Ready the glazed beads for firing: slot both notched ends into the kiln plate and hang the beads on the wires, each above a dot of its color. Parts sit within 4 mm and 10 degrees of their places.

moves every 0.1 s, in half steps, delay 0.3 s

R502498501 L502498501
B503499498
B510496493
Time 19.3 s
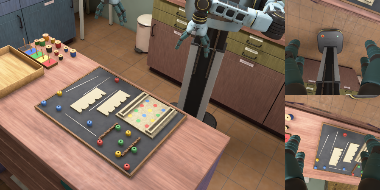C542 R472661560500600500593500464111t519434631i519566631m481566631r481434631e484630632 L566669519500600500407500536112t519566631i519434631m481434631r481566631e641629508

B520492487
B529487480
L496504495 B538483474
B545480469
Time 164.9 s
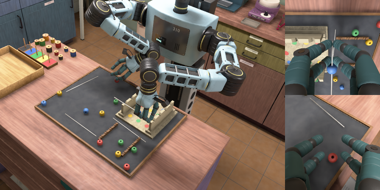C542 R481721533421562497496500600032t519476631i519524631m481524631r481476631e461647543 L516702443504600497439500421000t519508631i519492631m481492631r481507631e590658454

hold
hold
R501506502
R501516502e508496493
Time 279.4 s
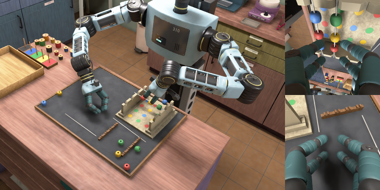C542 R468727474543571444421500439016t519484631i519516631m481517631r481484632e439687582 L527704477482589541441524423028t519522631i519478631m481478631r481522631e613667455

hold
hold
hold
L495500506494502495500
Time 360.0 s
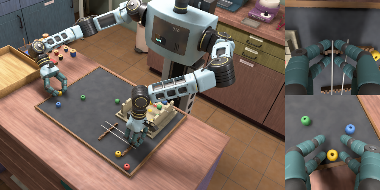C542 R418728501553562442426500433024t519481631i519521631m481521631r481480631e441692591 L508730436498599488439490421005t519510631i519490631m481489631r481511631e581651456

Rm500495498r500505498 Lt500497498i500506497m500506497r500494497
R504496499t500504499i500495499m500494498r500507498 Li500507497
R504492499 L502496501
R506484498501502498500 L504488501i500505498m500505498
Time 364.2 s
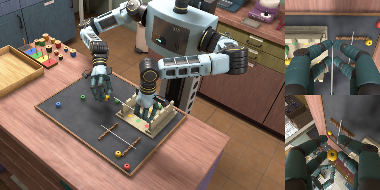C542 R471707474515556418543571556016t519484631i519516631m481518632r481483632e442695590 L516702443504600497439500421000t519508630i519492631m481492631r481508631e589639458

R522480504
R525482501m500489496
R526488495501500502500
R524494489r500512496
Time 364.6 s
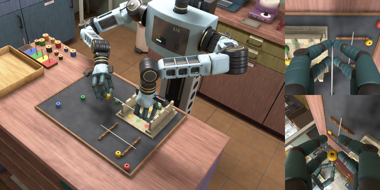C542 R472705475514556419543571556016t519484631i519516631m481517631r481483631e442695590 L516702443504600497439500421000t519508630i519492631m481492631r481508631e589639458

R523498485
R528500481m500488496
R534500475
R545500470r500513496
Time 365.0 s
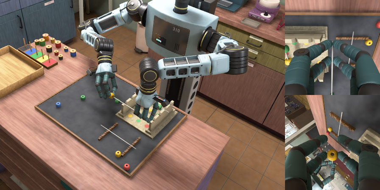C542 R477704473514557419542571557016t519484631i519516631m481517631r481483631e442695586 L516702443504600497439500421000t519508630i519492631m481492631r481508631e589639458

R553500461e519508442
R560500457
R564500454r500513495
R566500454m500488495
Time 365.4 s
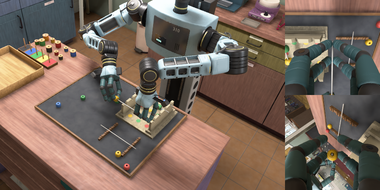C542 R483704468513557419542571557016t519484631i519516631m481517631r481483631e445697578 L516702443504600497439500421000t519508630i519492631m481492631r481508631e589639458

R566500454
R564500454m500487495r500514495
R560500457
R553500461
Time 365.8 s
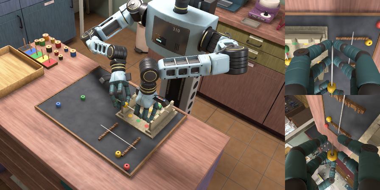C542 R492704461513557419542571557016t519484631i519516631m481517631r481483631e449698569 L516702443504600497439500421000t519508630i519492631m481492631r481508631e589639458

R542498471
R528500481
R514498492
Lt500498499i500506497
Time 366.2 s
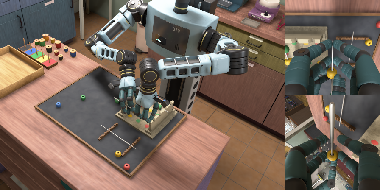C542 R503705452513557419542571557016t519484631i519516631m481517631r481483631e456699557 L516702443504600497439500421000t519508630i519492631m481492631r481508631e589639458

R502498501
Rm500487496r500515495
hold
Rr500515494
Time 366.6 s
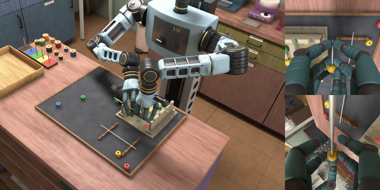C542 R505704451513557419542571557016t519484631i519516631m481517631r481483631e458699556 L516702443504600497439500421000t519508631i519493630m481492631r481508631e589639458

hold
Rm500486495
R499500504 Lt500497499i500504498
hold
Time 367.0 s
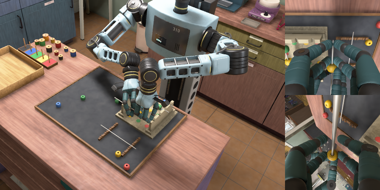C542 R505704451513557419542571557016t519484631i519516631m481517631r481483631e458699556 L516702443504600497439500421000t519509631i519493630m481492631r481508631e589639458

Rm500485495r500515494
R499498504
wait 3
Rt500492500i500508501m500492496r500508495
Rm500494496r500506495
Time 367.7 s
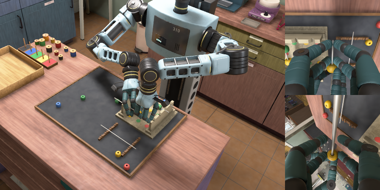C542 R505704451513557419542571557016t519484631i519516631m481517631r481483631e458699556 L516702443504600497439500421000t519508631i519493630m481492631r481508631e589639458

Rm500496496r500505495
Rm500497497r500504497
Rm500498498r500503498
Rm500499499r500502499
Rm500500499r500501500
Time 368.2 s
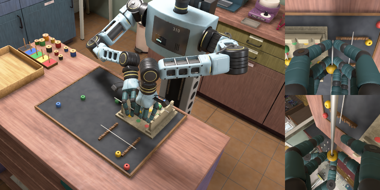C542 R504705451513557419542571557030t519476631i519523631m481518630r481482629e457699556 L516702443504600497439500421000t519508631i519493630m481492631r481508631e589639458

R501498504m500501500r500499500
R500496508m500502501r500498501
R497490518m500503501r500498501
R491484528501498502500m500504502r500496502
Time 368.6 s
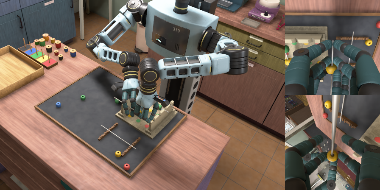C542 R504705451513557419542571557031t519476631i519524631m481519629r481481629e457699556 L516702443504600497439500421000t519508631i519493630m481492631r481508631e589639458

R479476542503496510500m500504502r500496502
R464472556505494517500m500503501r500496501
R446470570508490529500
R431470579511484536500
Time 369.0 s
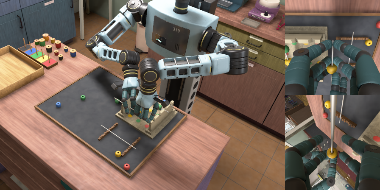C542 R504703454513557419541571557031t519476631i519524631m481522630r481479630e455698558 L516702443504600497439500421000t519508631i519493630m481492631r481508631e589639458

R417470585514480546500
R408474585515478552500e439436570
R400482577516478556500e448440572
R394492566516478556500
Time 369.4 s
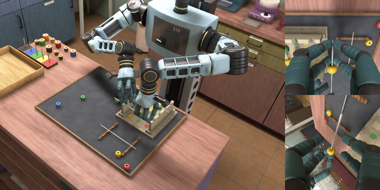C542 R495698465509562422526574562031t519476631i519524631m481524631r481476631e447692566 L516702443504600497439500421000t519508631i519493630m481492631r481508631e589639458

R391504549516478556500 Li500504499m500506497
R387516535516478556500
R383526522516478556500
R381534514516478554500
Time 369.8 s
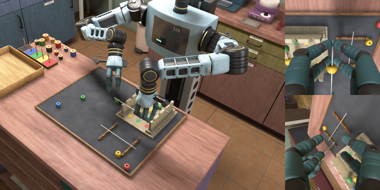C542 R477696478497569428494572569031t519476631i519524631m481524631r481476631e439683579 L516702443504600497439500421000t519508631i519493630m481492631r481508631e589639458

R380538510516478554500
R381540508514478554500
R381540508514480556500
R383540507514480556500
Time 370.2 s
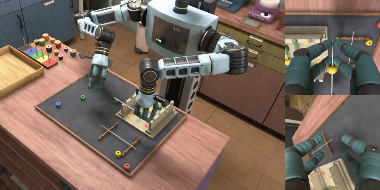C542 R458701481484573433464558573031t519476631i519524631m481524631r481476631e437680586 L516702443504600497439500421000t519508631i519492631m481492630r481508631e589639458

R388542508514480554500
R393544506513478552500
R408546506513480550500
R426548505514482546500
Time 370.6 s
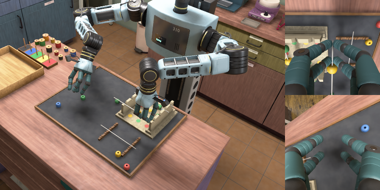C542 R439707482471572436442540571031t519476631i519524631m481524631r481476631e436679590 L516702443504600497439500421000t519508631i519492631m481492630r481508631e589639458

R449546505511486538500
R470540503507488531500
R488530501504492522500
R498522501502494514500
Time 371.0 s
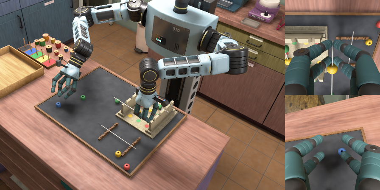C542 R421715483457566438425512565031t519476631i519524631m481524631r481476631e436680593 L516702443504600497439500421000t519508631i519492631m481492630r481508631e589639458

hold
hold
hold
hold
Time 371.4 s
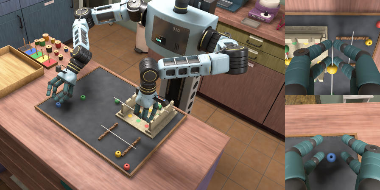C542 R418721483452562438421501561031t519476631i519524631m481524631r481476631e437682594 L516702443504600497439500421000t519508631i519492631m481492630r481508631e589639458

R502498501
hold
R504498501
hold
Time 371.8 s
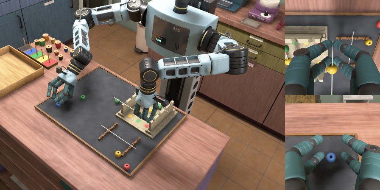C542 R418721483452562437421500561031t519476631i519524631m481524631r481476631e437682594 L516702443504600497439500421000t519508631i519492631m481492630r481508631e589639458

hold
hold
R502506499
R504514499
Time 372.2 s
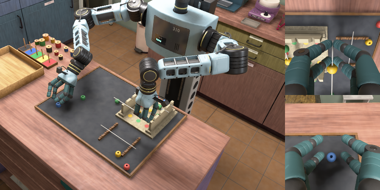C542 R418721483452562437421500561031t519476631i519524631m481524631r481476631e437682594 L516702443504600497439500421000t519508631i519492631m481492630r481508631e589639458

R503524497
R503530497
R504530499
R504522501
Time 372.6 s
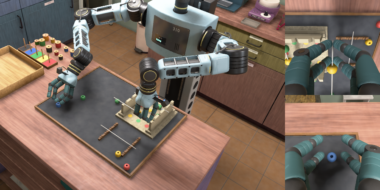C542 R419723482452562437421500561031t519476631i519524631m481524631r481476631e437683593 L516702443504600497439500421000t519508631i519492631m481492630r481508631e589639458

R502512501
R502504501
hold
hold
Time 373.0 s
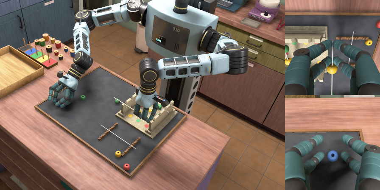C542 R419727482452561437421500561031t519476631i519524631m481524631r481476631e438684592 L516702443504600497439500421000t519508631i519492631m481492630r481508631e589639458

Rt500505500i500494499m500495500r500504500
R502498501500498500500
Ri500494500r500504500
Rt500504500i500496500m500495500r500504500
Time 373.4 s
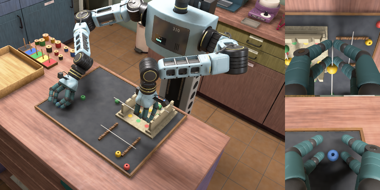C542 R419728482452562437421500561031t519476631i519524631m481524631r481476631e438684592 L516702443504600497439500421000t519508631i519492631m481492630r481508631e589639458

R502494501500500500500r500504500
R502486501500502500500t500502499i500496499m500496499r500504499
R508476500498506494500t500505498i500492497m500492497r500508497
R516470499495508485500t500505498i500491497m500491497r500509497
